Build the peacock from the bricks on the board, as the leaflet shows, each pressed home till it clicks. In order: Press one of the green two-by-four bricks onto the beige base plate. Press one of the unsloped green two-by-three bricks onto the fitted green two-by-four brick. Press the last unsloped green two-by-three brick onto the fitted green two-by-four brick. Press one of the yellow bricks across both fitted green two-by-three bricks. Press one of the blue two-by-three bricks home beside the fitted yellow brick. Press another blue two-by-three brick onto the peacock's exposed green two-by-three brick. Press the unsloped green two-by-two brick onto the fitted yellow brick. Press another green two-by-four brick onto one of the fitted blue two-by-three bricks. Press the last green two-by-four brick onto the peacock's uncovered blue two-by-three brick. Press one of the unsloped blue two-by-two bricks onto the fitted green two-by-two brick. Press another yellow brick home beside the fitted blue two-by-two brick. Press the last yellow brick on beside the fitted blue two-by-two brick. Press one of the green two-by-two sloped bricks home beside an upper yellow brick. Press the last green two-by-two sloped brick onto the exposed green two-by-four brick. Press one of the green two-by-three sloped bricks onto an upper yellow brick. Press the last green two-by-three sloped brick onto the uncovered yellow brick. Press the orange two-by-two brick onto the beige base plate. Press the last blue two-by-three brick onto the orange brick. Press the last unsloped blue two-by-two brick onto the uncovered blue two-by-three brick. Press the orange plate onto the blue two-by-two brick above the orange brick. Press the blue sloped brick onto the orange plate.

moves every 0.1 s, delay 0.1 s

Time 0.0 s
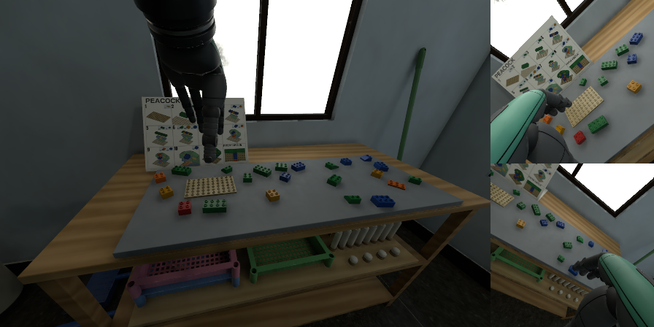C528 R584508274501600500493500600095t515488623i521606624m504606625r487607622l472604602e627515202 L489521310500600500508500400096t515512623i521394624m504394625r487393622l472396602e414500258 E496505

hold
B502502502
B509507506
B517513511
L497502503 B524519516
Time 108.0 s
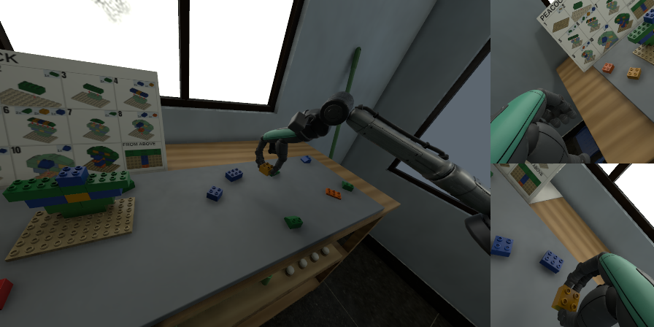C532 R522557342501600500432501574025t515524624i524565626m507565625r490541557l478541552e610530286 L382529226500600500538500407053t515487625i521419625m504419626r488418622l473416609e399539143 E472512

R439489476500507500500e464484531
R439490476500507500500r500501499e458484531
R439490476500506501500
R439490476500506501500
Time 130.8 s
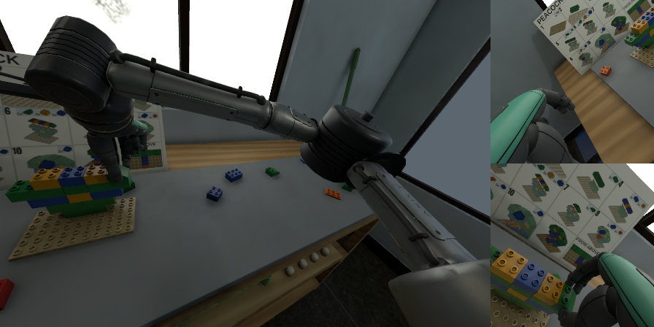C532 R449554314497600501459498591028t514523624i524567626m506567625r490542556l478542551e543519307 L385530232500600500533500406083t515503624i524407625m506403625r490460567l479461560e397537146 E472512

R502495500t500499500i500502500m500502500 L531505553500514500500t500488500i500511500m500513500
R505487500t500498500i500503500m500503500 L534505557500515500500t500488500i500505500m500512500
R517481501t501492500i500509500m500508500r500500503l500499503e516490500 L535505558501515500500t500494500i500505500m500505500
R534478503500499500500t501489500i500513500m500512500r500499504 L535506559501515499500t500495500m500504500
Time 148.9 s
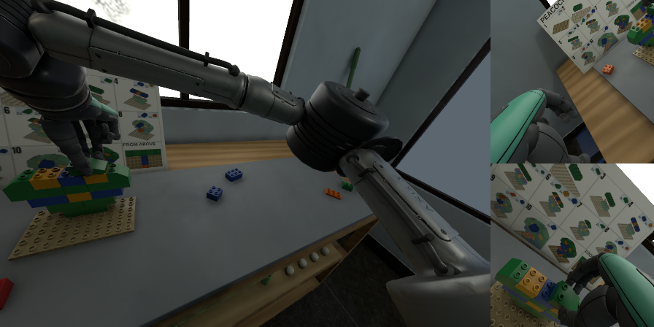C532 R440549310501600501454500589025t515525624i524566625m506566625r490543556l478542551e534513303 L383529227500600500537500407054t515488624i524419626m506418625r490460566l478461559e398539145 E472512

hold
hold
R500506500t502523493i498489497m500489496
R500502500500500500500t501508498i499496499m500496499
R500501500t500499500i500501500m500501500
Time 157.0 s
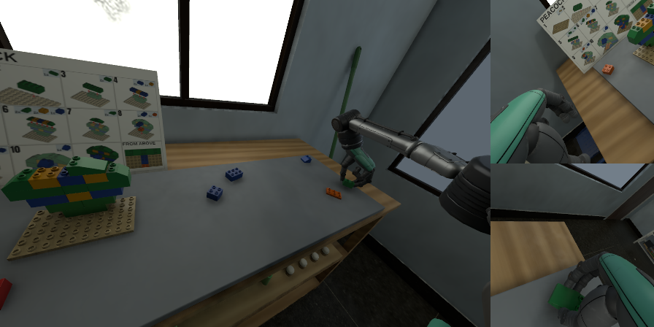C532 R606568364500600500593500463025t515525624i523566625m506566625r490542556l478541551e603522292 L383528227500600500537500407054t515488624i524419626m506418625r490460566l478461559e398539144 E472512

R451480484500482500500e506479489
R441485480499478500500e504483491
R437489478498476500500e500486495
R436490478499476500500e495486499
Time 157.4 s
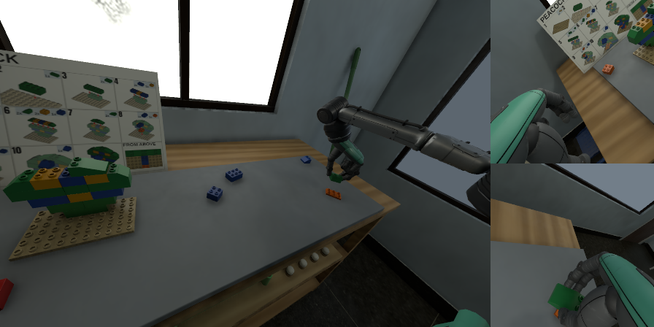C532 R584562356501600500600499490025t515525624i523566625m506566625r490542556l478541551e604515288 L382529227500600500537500407054t515488624i524419626m506418625r490460566l478461559e398539144 E472512

R435489479499476501500
R435489479498476501500
R435489478498476501500e484490509
R435489478499475501500e481494512
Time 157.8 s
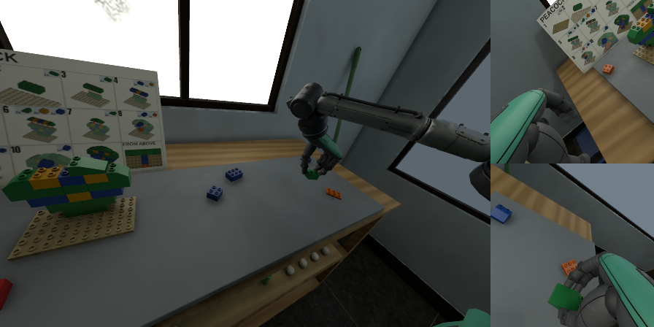C532 R557557347501600500597499526025t515525624i523566625m506566625r490542556l478541551e599509290 L383529227500600500537500407054t515488624i524419626m506418625r490460566l478461559e398539144 E472512

R435489478499475501500e477493513
R435490478499476501500e472487512
R434489478499476501500e467482510
R434488478499475501500e465481508
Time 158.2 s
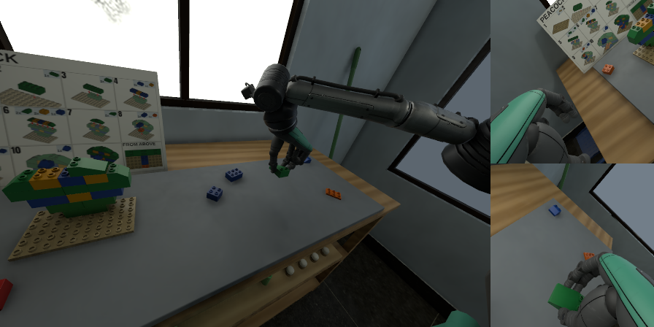C532 R526552336502600500579499562025t515525624i523566625m506566625r490542556l478541551e587504295 L383529227500600500537500407054t515488624i524419626m506418625r490460566l478461559e398539144 E472512

R435490478499475501500e463482506
R435490478499475501500
R435489478499476501500
R435489477499476501500t501529490r500501499l500501499e459488502
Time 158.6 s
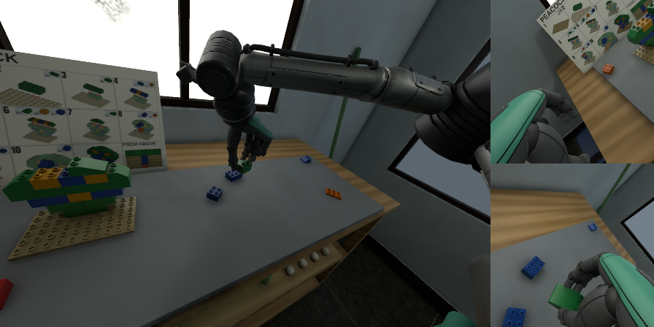C532 R502548328502600500555499583025t515525624i523566625m506566625r490542556l478541551e571497297 L383529227500600500537500407054t515488624i524419626m506418625r490460566l478461559e398539144 E472512

R434489478499475501500e458489499
R434489478500475501500e458491497
R435489478500475501500e459494496
R435488477499475501500e458497495
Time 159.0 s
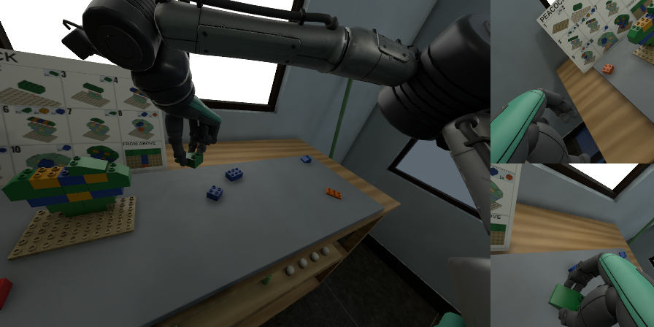C532 R474543319502600500522499598025t514525624i523566625m505566625r490543555l478542551e553493296 L383528227500600500537500407054t515488624i524419626m506418625r490460566l478461559e398539144 E472512

R435489477499476501500e458499493
R435490478500476501500e458501491
R435489478500475501500e457504489
R436490478500475501500e459506487
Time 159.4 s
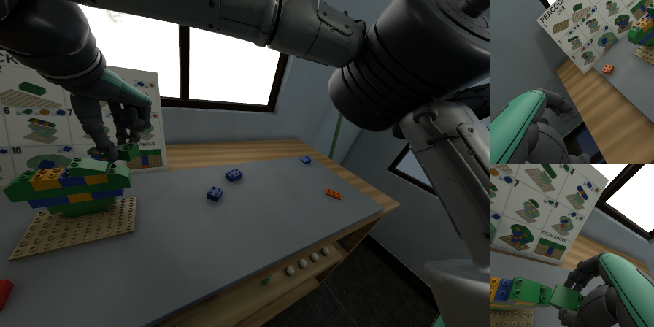C532 R447538309503600500486500599025t514525624i523566625m505566625r490543555l478542551e534493292 L382529227500600500537500407054t515488624i524419626m506418625r490460566l478461559e398539144 E472512

R441493480500477501500e462508486
R450498483500480501500e467513490
R469511490499486502500e482519502
R488521497499492502500e497516509
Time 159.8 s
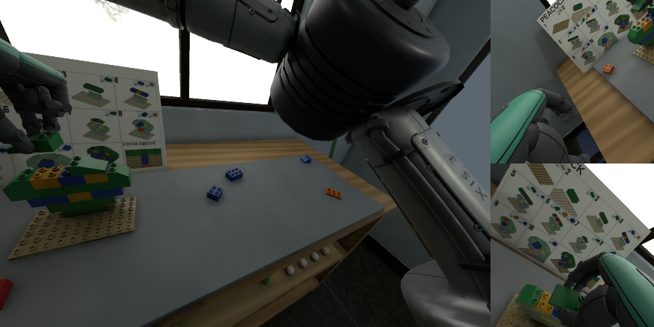C532 R427538302503600501459501591025t514525624i523566625m505566625r490543555l478542551e520499288 L383529227500600500537500407054t515488624i524419626m506418625r490460566l478461559e398539145 E472512

R500522502500496501500e505511510
R503516502
R502509501
hold
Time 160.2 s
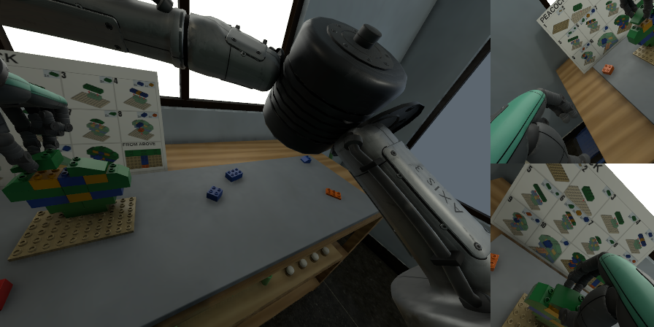C532 R427545303502600501456500590025t514525624i523566625m505566625r490543555l478542551e521502291 L383529227500600500537500407054t515488624i524419626m506418625r490460566l478461559e398539144 E472512

hold
hold
R504500501501500502500
R506502502502500504500
R506503502
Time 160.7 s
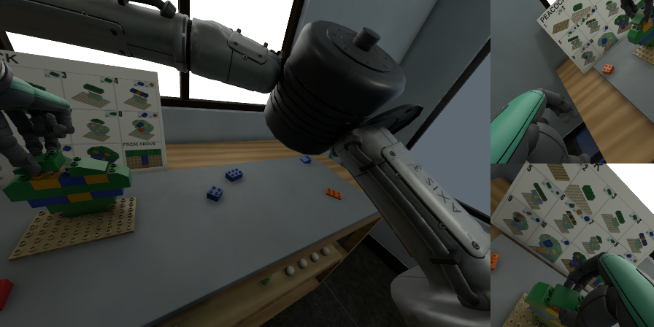C532 R428545303500600502456498590025t514525624i523566625m505566625r490543555l478542551e524502293 L383529227500600500537500407054t515488624i524419626m506418625r490460566l478461559e398539144 E472512

R505503501t503530490
R502503500
R501502500
R500502500
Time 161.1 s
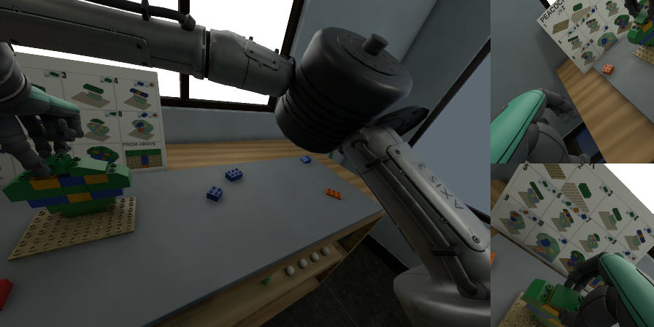C532 R429547304498600502456497590025t514525624i523566625m505566625r490543555l478542551e525502294 L383529227500600500537500407054t515488624i524419626m506418625r490460566l478461559e398539144 E472512

R500503500
R500505500
R501507500
R501510500
